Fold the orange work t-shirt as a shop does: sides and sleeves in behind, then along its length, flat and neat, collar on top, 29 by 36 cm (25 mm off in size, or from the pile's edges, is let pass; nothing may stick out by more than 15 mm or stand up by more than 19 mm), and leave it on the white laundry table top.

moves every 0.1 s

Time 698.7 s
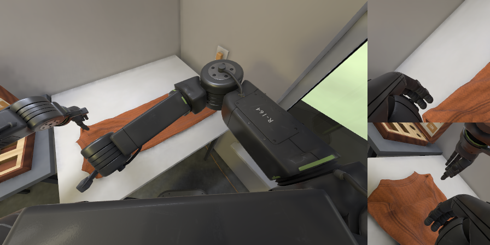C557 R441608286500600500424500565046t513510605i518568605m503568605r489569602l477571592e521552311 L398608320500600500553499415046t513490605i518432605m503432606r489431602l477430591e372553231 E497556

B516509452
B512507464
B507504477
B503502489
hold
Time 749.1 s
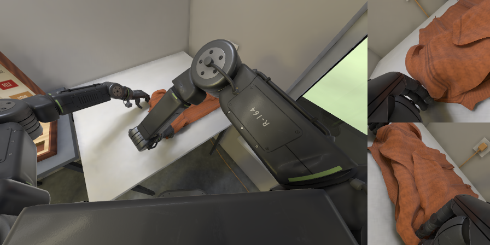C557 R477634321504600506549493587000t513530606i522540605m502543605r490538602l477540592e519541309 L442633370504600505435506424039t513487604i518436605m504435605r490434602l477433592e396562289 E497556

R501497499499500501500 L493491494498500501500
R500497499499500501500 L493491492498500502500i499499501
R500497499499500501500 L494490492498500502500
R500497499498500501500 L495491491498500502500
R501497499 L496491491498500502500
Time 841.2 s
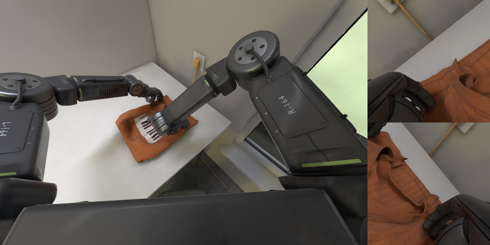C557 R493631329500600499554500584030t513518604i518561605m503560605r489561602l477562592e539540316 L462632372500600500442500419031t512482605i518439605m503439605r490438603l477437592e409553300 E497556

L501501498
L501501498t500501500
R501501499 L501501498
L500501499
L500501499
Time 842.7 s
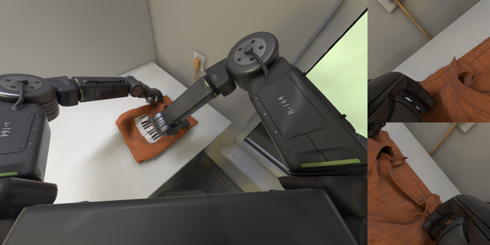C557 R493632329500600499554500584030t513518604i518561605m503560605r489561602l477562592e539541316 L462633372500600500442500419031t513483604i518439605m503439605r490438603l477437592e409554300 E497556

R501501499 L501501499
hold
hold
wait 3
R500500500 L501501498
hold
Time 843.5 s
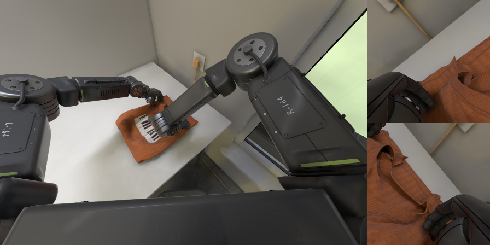C557 R493632329500600499554500584030t513518604i518561605m503560605r489561602l477562592e539541316 L462633372500600500442500419031t513483604i518439605m503439605r490438603l477437592e409554300 E497556

R500501499t499499501
hold
R501500499
hold
R501500499 Lt500500501
hold
Rt500500499
Lm500499500
Lt500501500
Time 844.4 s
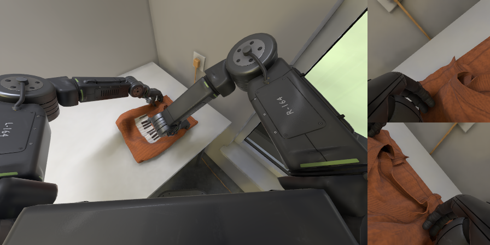C557 R493633329500600499554500584030t512518605i518561605m503560605r489561602l477562592e538541316 L462633372500600500442500419031t512482605i518439605m503439605r490438603l477437592e409554300 E497556

R501500500 Lt500501499
hold
hold
R501500499
Lt501501500
Rm500501501
R501501499t501500501
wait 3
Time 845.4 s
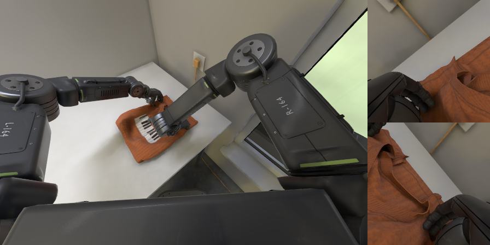C557 R493633329500600499554500584030t513518605i518561605m503561606r489561602l477562592e538542316 L462633372500600500442500419031t513483604i518439605m503439605r490438603l477437592e409554300 E497556

Lt501500501
hold
R501501500
Rt500500499
Rm500500499 Lm500500501
Rt499500499
hold
Lt501501500
Rt500501500
Lm500500499
Rt500504500i500498500r500496500l500496500
Rt501510498i500494499m500498500r500495500l500495500 Lt500498500i500502500m500503500r500503499l500502500
Rt501516496i500491498m500496499 Lt500495500i500504500m500504500r500506499l500505500
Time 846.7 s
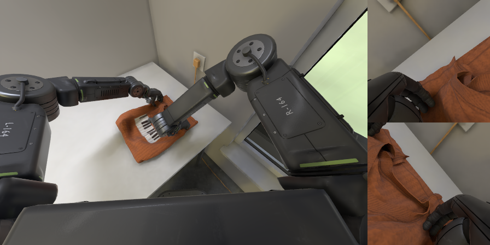C557 R493633329500600499554500584026t513520604i518559605m503560605r489558602l476559592e538542316 L462633372500600500442500419031t513482605i518439605m503439605r490439602l477438592e409554300 E497556

Rt501516496i500491498m500495499r500496500l500497500 Li500504500m500504500
Rt501512497m500496499l500497500 L501501499t500494500i500504500m500505500r500505500l500505500
R500501499i500495499m500496500r500496500l500496500 Lt500494500i500505500m500505500r500504500l500505500
Rt500505499m500496500 Lt500493499i500505500m500505500r500504500l500506500
Rt500504499i500496499m500496500r500497500l501497500 Lt501492499i500505500m500505500r500504500l501506500
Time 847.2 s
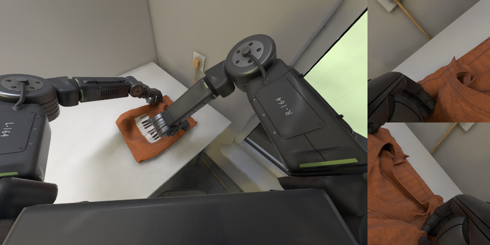C557 R493634329500600499554500584004t514535601i518549603m503555604r489553602l476554592e538542316 L462633372500600500442500419021t512479605i518445605m503446605r490447602l476446592e409554300 E497556

Rt500505498m500496499r500497500l501497500 Lt501492499i500505500m500505500r500504500l501506500
Rt500506498i499495499m500496499r500497500l500497500 Li500506500m500505500r500504500l500506500
Lt500493500i500506500m500506500r500504500l500505500
Rr500498500 Lt500493500i500507500m500506500r500504500l500506500
R501501499t500507498i500495499m500496500r500498500l500498500 Lt500497499i500507499m500506499r500504500l500506500
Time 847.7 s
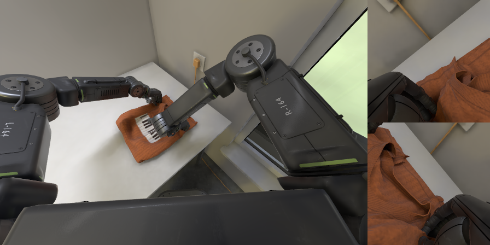C557 R493634329500600499554500584002t514536601i517549604m503552604r489550603l477551592e538542316 L462633372500600500442500419010t512474606i518452606m503452606r490453602l477454592e409554300 E497556

Li500508499m500507499r500504500l500506500
Ri500494498r500498499 Li499508498m500507499r500505500
Rt500508497i500493498m500496499r500497499l500498500 L501500499m500506499r500505500
Rm500495499 Lt501492499i499503499m501502499r500506500
Rt500509497 L500501499t501485496i499505498m501503498r500504500
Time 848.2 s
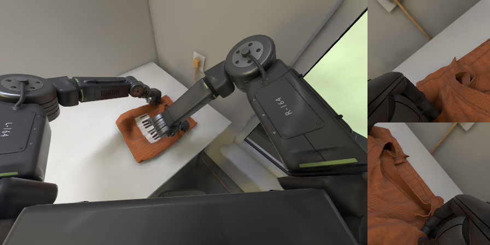C557 R493634329500600500554500584001t514536602i517548604m503551605r489547602l476548592e538542316 L462633372500600500442500419003t512475605i518459605m503459606r490460602l477460592e409554300 E497556

Ri500493498r500498500 Lt502479493i499508496m501504497
Rt500510496l500499500 Lt502479492i499510496m500505497
Ri499492497m501495498r500498500
Rt500510496l501498500
Lt503480493
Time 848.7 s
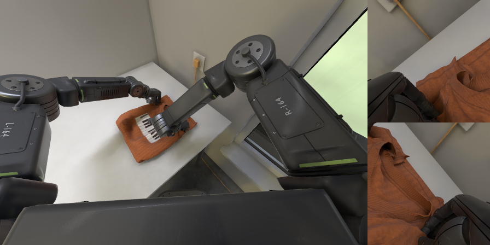C557 R493634329500600500554500584001t514536602i517548605m504550605r489545602l477546592e538542316 L462633372500600500442500419000t512471605i517459605m503459605r490462602l477460592e409555300 E497556

Li500511496m501506498
hold
Lt502479492m501506497
Lt502478492m501507497
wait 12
R501498499 L501497499
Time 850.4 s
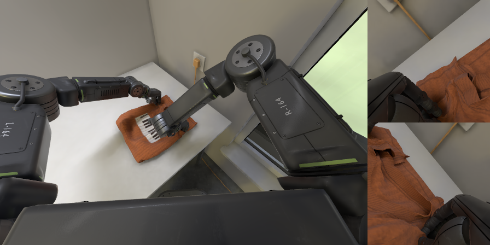C557 R493634329500600500554500584001t514536602i517548605m504550605r489545602l477545592e538542316 L462633372500600500442500419000t513471605i522460605m503459606r490462602l477460592e409555300 E497556

R501495499 L501494499499500500500
R501491500499500501500e508498501 L501490499499500501500
R501488500i500491497e509496501 L501487499499500501500t502478492
R501485499499500501500e508490500 L501485499499500501500
R501484499499500501500e503484498 L501483499498499501500t502478492
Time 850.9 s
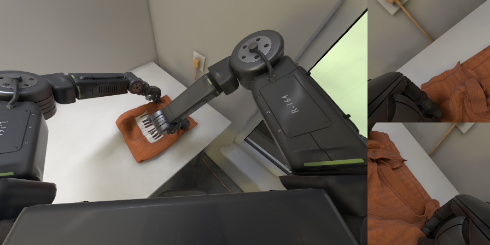C557 R493629329499600498554502584000t514536602i517548605m504549604r489545602l477545592e540540316 L462629372499600498442498419000t512470605i522461605m503459606r490462602l477460592e408552300 E497556

R501484499499500502500t501511496m500496499r500499500e502482497 L501484499i495510496
R501485499498500501500e500481496 L501485499498500501500
R501487500e499483496 L501486499m501508496
R501489500499500501500t501512495m500496498r500499500l500499500e498485496 L501489499499500501500i497510495
R501493499i500490496 L501492499
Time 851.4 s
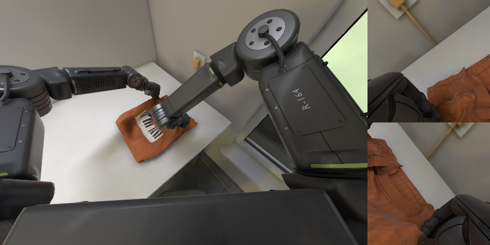C557 R493624329498600496554504584000t514536603i517548605m503548605r489544602l477545592e540532314 L462623372498600496442496419000t510469605i517460605m502460606r490462602l477460592e408549300 E497556

Rr500499500 Li498511495
hold
hold
Lt504478491
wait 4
R501497499499500500500 L501498499500500501500
R501495500498500501500 L501496499499500501500
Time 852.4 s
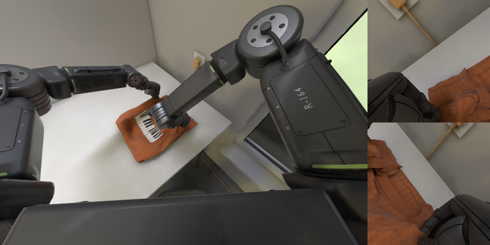C557 R494623329497600496554505584000t514536603i518548605m503548605r489543602l477544592e541531314 L462622372497600496442495419000t511470605i518461604m502460606r490462602l477460592e408549300 E497556

R502493500497500502500 L501494500
R502492500497500503500t500512495 L501493500499500501500
R503490500496499503500 L501492500499500501500
R504490501496499503500 L501491500499500501500
R505490502495499503500 L501491501499500501500
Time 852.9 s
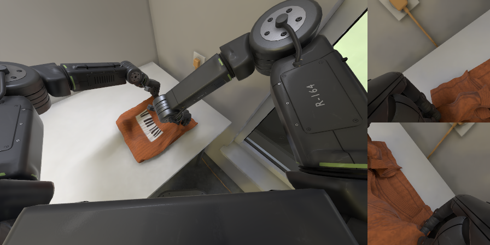C557 R494619329494599490553512584000t514536603i518548605m503548605r489543602l477544592e545529314 L462619373496600494442493419000t511470605i518461604m502460606r490462602l477460592e409547300 E497556

R505491502495499503500 L502492501499500502500
R505491503494499503500 L502492502498501502500
R506492503494499503500 L503492502
R506493503495498503500 L503493502498500501500
R507494503495497504500 L504494502499500501500
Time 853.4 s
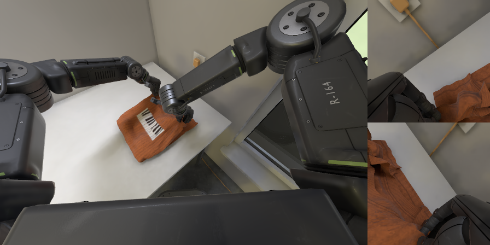C557 R496616330490598482550521584000t514536603i518548605m503548605r489543602l477544592e552527314 L462617374494599492442490419000t511470605i518461604m502460606r490462602l477460592e410546301 E497556

R507495504495497503500 L504494503498500502500
R508495505495498503500 L505494503
R508496506495498503500 L505495504
R509497506495498503500 L506496504499500501500
R509497505496497503500 L506496504499500501500
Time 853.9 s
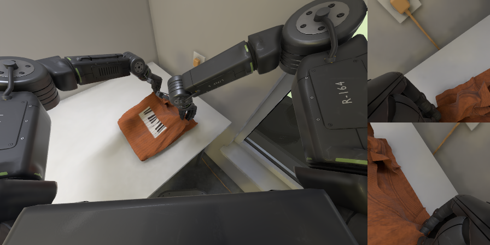C557 R499615333486595474546530584000t514536603i518548605m503548604r489543602l477544592e559528314 L464615376492599489442487420000t511470605i518461604m502460606r490462602l477460592e413546302 E497556

R508498505496498502500 L506497504499500501500
R507498504497498502500m500496499 L505497503499500501500
R506499503 L504498502499500501500
R504499502499499501500
Rr500499500 L502499500
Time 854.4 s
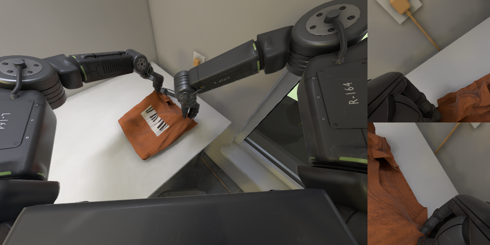C557 R501614335485594470543534584000t514536603i518548605m503548605r489543602l477544592e563528313 L465614377491599488442485420000t511470605i518461604m502460606r490462602l477460592e416546304 E497556

hold
hold
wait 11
R502500500
R503500501 L501500500
R505501502 L503500501
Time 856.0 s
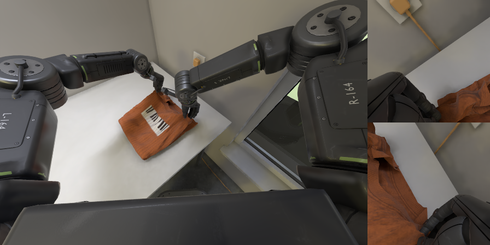C557 R502614335485594470543534584000t514536603i518548605m503548605r489542602l477544592e564529313 L466614378491599488442485420000t511470605i518461604m502460606r490462602l477460592e417547304 E497556

R506501503501500500500 L504501502501500500500
R506501503 L504501502
R507501503501500499500 L504501503501500499500
R507501504501500499500 L504501503501500499500
R508501504502500499500 L505501503
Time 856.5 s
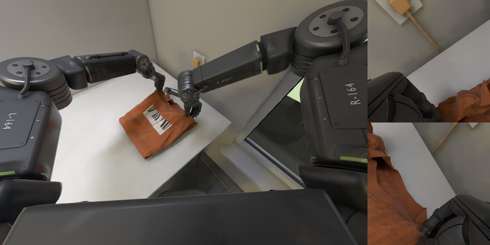C557 R504615337485595471543533584000t514536603i518548605m503548605r489542602l477544592e565529313 L467615379492599489442486420000t511470605i518461604m502460606r490462602l477460592e419548305 E497556

R508501505 L505501503501500499500
R508501504502500499500 L505500503
R508501505 L505501503502499499500
R507501504502500499500 L505501503
R507501504 L504501503
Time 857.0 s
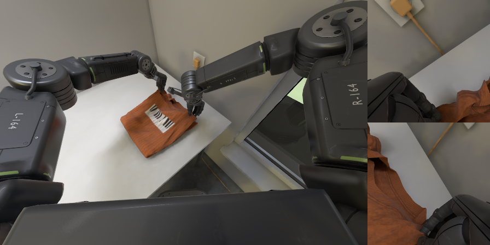C557 R508616339486595473544530585000t514536603i518548605m503548605r489542602l477544592e567529313 L469616381493599490443488419000t511470605i518461604m502460606r490462602l477460592e421549306 E497556

R507501504 L504501502501500499500
R507501504501500499500 L504501502
R506501504 L504501502
R505501503501500499500 L503500502501500500500
R504501502501500500500 L502500501
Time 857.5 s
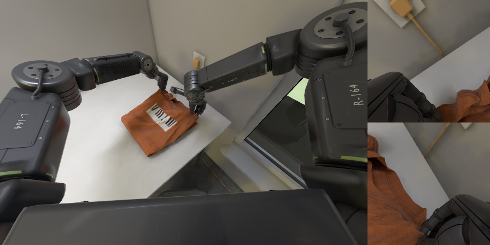C557 R510616342487596474544529585000t514536603i518548605m503548605r489542602l477544592e568530313 L471617383494599491442489419000t511470605i518461604m502460606r490462602l477460592e422550306 E497556

R503500500501500500500
hold
L501499499
hold
hold
hold
L500499498
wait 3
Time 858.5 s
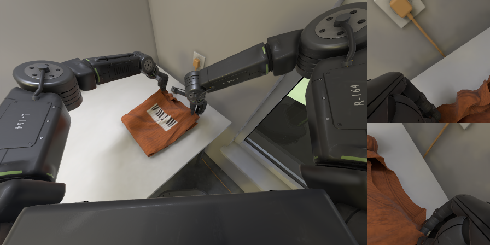C557 R511617342487596475544528585000t514536603i518548605m503548605r489542602l477544592e569530313 L471617383494599492442490419000t511470605i518461604m502460606r490462602l477460592e423551306 E497556

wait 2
R501501499502500499500 L501501499501500499500
R501503500503501499500 L501503499
R501506500504502498500 L501505500502500499500
R501507500505502497500e490500502 L501507500502500499500
R502508499506503496500 L501508500502500498500
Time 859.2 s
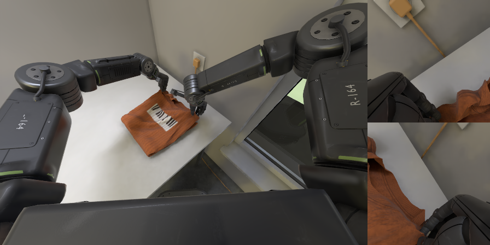C557 R511618342489597478545525586000t514536603i518548605m503548605r489542602l477544592e567530313 L471618383495600493442491419000t511470605i518461604m502460606r490462602l477460592e422552306 E497556

R502508499507503496500 L501509500503500498500e501505500
R501510499508503496500 L501509500503500498500
R501511499508503496500 L501510499503500498500
R501511498507503496500 L501510499503500498500
R500511498506503496500 L500511499
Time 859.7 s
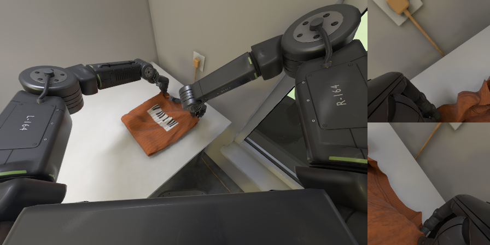C557 R512623342494599490551512585000t514536603i518548605m503548605r489543602l477544592e562531314 L472623384498600497442497419000t511470605i518461604m502460606r490462602l477460592e422554306 E497556

R499511498505502497500 L500511499502500499500
R500511499 L500511499
R500511499503501499500 L500510499
R501510499502501499500 L500510499
R500509499502501499500 L500509499
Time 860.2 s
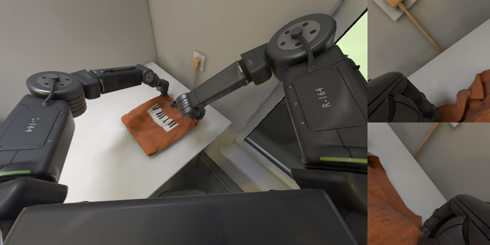C557 R511628342497600496553505585000t514536603i518548605m503548605r489542602l477544592e558534315 L472628384499600499442498419000t511470605i518461604m502460606r490462602l477460592e422557306 E497556

R500508498 L500508499
R500508498501501499500 L500506499
R500506498 L501505498
R500504499 L501503498
R500501499501500500500
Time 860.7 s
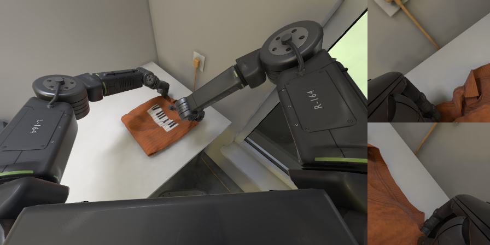C557 R511631342498600497554504584000t514536603i518548605m503548605r489542602l477544592e556537316 L472631384499600499442499419000t511470605i518461604m502460606r490462602l477460592e423559306 E497556

hold
hold
hold
R501498499 L500497499
R500496500499500500500 L500495499
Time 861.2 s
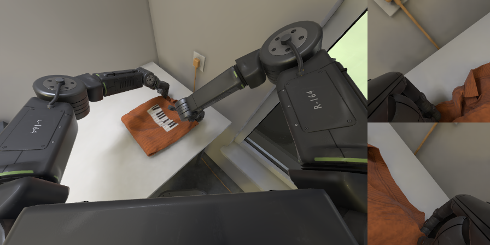C557 R511631342498600497554503584000t514536603i518548605m503548605r489542602l477544592e556537316 L472630384499600499442499419000t511470605i518461604m502460606r490462602l477460592e423559306 E497556

R500494500498500501500 L499493500
R500492500 L499492500
R500491500498499502500 L499491500499500500500
R499490500 L500490500
R499489501498499502500 L500489500
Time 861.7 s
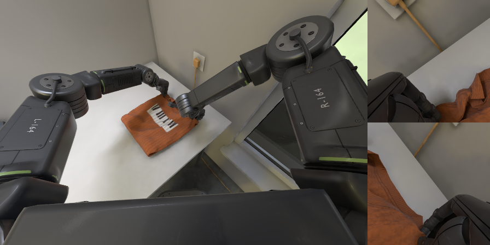C557 R511628343496600495553506585000t514536603i518548605m503548605r489542602l477544592e558535316 L471627385499600498442498419000t511470605i518461604m502460606r490462602l477460592e423558306 E497556

R500489501497499502500 L500489500
R500489501 L500488501
R500489500497499502500 L500488501
R500488501496499502500 L501488501
R501488502495498503500 L501488501
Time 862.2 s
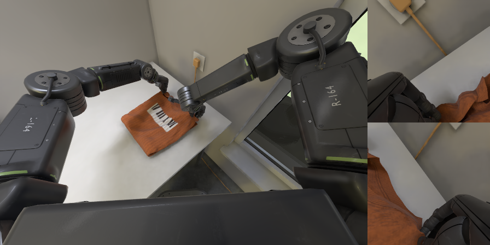C557 R511623343494599490552511585000t514536603i518548605m503548605r489542602l477544592e561532315 L471623386499600498442498419000t511470605i518461604m502460606r490462602l477460592e422556306 E497556

R502488503494497503500 L503488502
R503488504494497504500 L504488504e508495502
R504489505493497504500 L505490505
R505491505494497504500 L505491505
R505494505495497503500 L505494504
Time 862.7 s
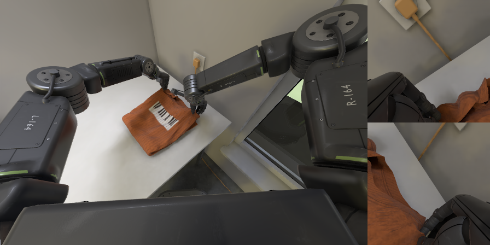C557 R512619345489598481547522585000t514536603i518548605m503548605r489542602l477544592e566530313 L473619388499600498442498419000t511470605i518461604m502460606r490462602l477460592e425554307 E497556

R506496505496497502500m501496498 L505496505
R506497505 L506497504
R506498505498499501500 L506498504
R506499505499499501500 L506498504
R505499504499499501500 L505499503
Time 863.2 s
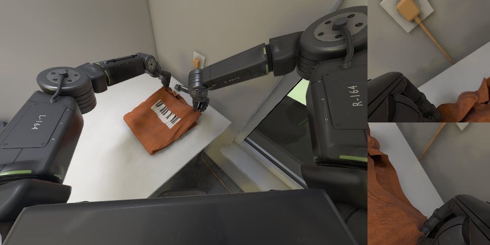C557 R514618348488596476544527586000t514536603i518548605m504548605r489542602l477544592e570531313 L475618391499600498442498419000t511470605i518461604m502460606r490462602l477460592e429555308 E497556

hold
R502499500
hold
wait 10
R500501499501501499500 L500500499
R500503499503501499500 L501502499
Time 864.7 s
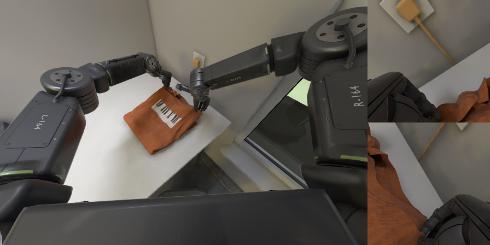C557 R515618348488596476544527586000t514536603i518548605m504548605r489542602l477544592e571531313 L475618391499600498442498419000t511470605i518461604m502460606r490462602l477460592e430556308 E497556

R500506499505502498500 L501505499501501500500
R501507499506502497500 L502506500
R501508499506503496500 L502507500
R501508499507503496500e486501503 L503508500501500499500
R501509499507504496500 L502509499
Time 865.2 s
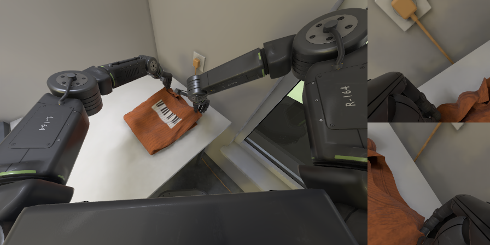C557 R515621348491598484548518586000t514536603i518548605m504548605r489542602l477544592e567532313 L476621392499600499441499419000t511470605i518461604m502460606r490462602l477460592e431558309 E497556

R500510499508504496500 L502510499
R500510498507503496500 L501510499501500500500
R500511498506503496500 L501510499
R500511498504502497500 L501510499501500500500
R500511498503501498500 L502510499
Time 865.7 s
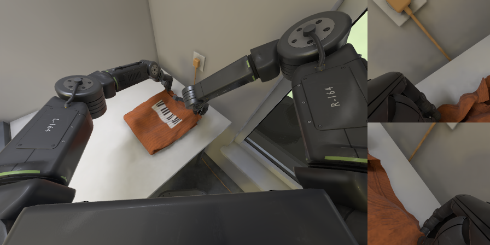C557 R515626348496600494553507585000t514536603i518548605m504548605r489542602l477544592e562533315 L477626392500600500441500419000t511470605i518461604m502460606r490462602l477460592e433561309 E497556

R500510498502501499500 L502510499
R500509499502501499500 L501509498
R500509499502501499500 L500508498
R500508498 L500507498
R500507498 L501506499
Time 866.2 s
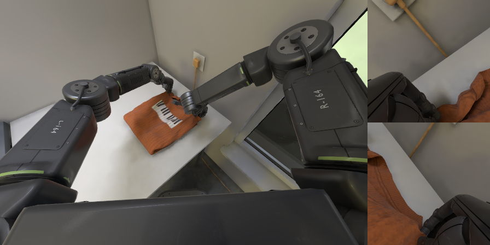C557 R515630348498600496554504584000t514536603i518548605m504548605r489542602l477544592e560536316 L477630392500600500441500419000t511470605i518461604m502460606r490462602l477460592e435564308 E497556

R500506498501501500500e500511502 L501505498
L501503498
hold
hold
hold
hold
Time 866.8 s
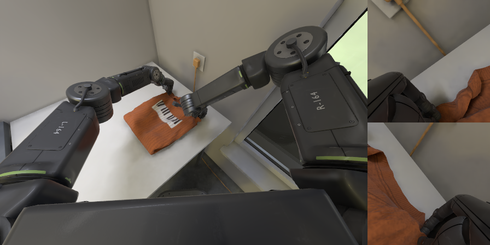C557 R515632348498600497554504584000t514536603i518548605m504548605r489542602l477544592e560539316 L477631392500600500441500419000t511470605i518461604m502460606r490462602l477460592e436566308 E497556

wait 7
R500500499 L500501498499500501500
R500501499 L501502498498499501500
R501502500499499500500 L501503498498499502500
R501503500 L501503498498499502500
hold
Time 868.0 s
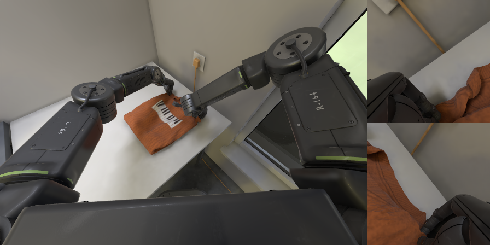C557 R515633348498600496554504584000t514536603i518548605m504548605r489542602l477544592e560539316 L478633392498600497442497419000t511470605i518461604m502460606r490462602l477460592e438566309 E497556

hold
hold
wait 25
Rt500511495i499490497 L500500499t504479492i498509496m502507497r500499500l500499500
R501499500499501501500t499502499i499497499m500502500r500506500l499506501 L501500500t503489496i499499500m501499499r499492501l498493501
R502500501t499489501i500508500m499509500r500513501l499514501 L502500500t502504499i500485502m501486500r498479502l498483501
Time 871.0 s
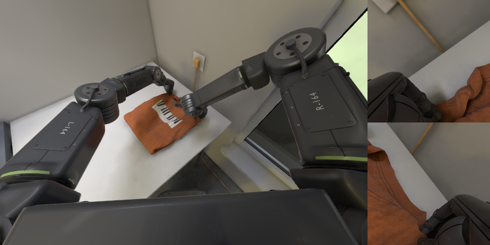C557 R515633348498600496554505584000t514535603i518548605m504548605r489543602l477545592e560539316 L478633393498600497442496418000t511470605i520462604m502460606r489460602l476459592e440567309 E497556

R503500502499501501500t498482502i500513500m499513500r500516500l500516500 L503500500t501513499i499479502m500479500r499481500l499477500
R503500502499501501500t499481501i500514500m500512500r501511499l500510500 L504500500t502516500i499479500m501484499r501487499l502483499
R503499502t499489501i500508500m500507500r500509499l501507499 L503499501t500512500i499486499m501489499r501492499
R502499502499502501500m500502500r500505500l500504499 L503499501t500505500i499494499m501496499
R502500502499502501500 L503499501t500501500
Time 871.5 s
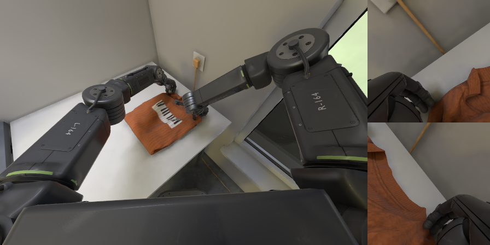C557 R516633350496600494556507583032t512517605i518562605m503562605r489562602l477563592e561539316 L479633394498600497442496419033t513483604i518438605m503439605r489438602l477437592e444568309 E497556

R503500502499502501500 L503499501
R503500502499502501500 L503499501500501499500
R503499502 L503499501
R502499502499501501500 L503500499
R502499502
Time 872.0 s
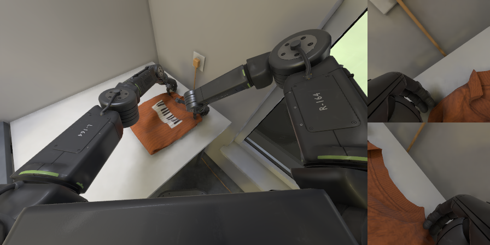C557 R517633351494600493557509581032t512517605i518562605m503562605r489562602l476563591e562540316 L480634396499600497441497419033t513483604i518438605m503438605r489438603l477437592e454570308 E497556

R501500501499501500500 L502499497
Le500500499
hold
R500499499
hold
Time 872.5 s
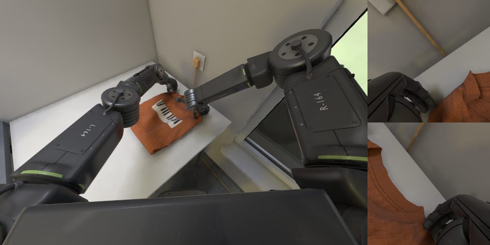C557 R518633351494600492558510581032t512517605i518562605m503562605r489562602l476563591e563540316 L481633396498600497442497419033t513483604i518438605m503438605r489438603l477437592e455570308 E497556

hold
hold
R500495499 L499494498501500500500e490496501
R500490499 L499488498e479492502
R500485499 L498482497e469487503
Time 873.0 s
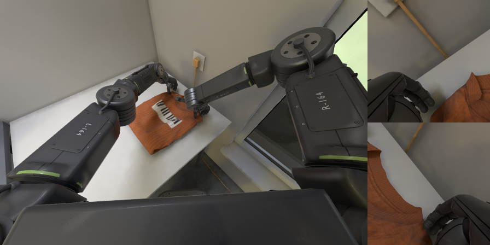C557 R518631351494600492558510581032t512517605i518562605m503562605r489562602l476563591e563539316 L481631396498600498442497419033t513483604i518438605m503438605r489438603l477437592e452569309 E497556

R501482499 L498479495502499499500e466484504
R501480498 L497477494
R501479498500500501500 L497476493
R501478498499499501500 L495475492
R502477497498499502500 L494473492499499501500
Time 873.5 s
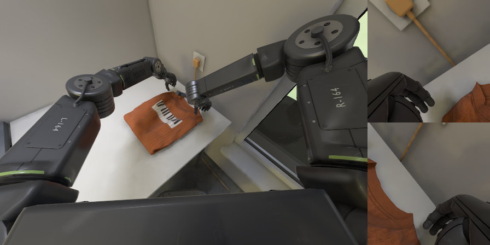C557 R518623351494599491558511581032t512517605i518562605m503562605r489562602l476563591e566534314 L480622394499600499442499418033t513483604i518438605m503438605r489438603l477437592e439561310 E497556

R501475495496498502500 L492472491497499502500
R500474492495497503500 L490472490496499502500
R499474489494497504500 L487472489495499503500
R497475485494496504500 L485471488495499503500
R496475483494496504500 L484472487495499503500
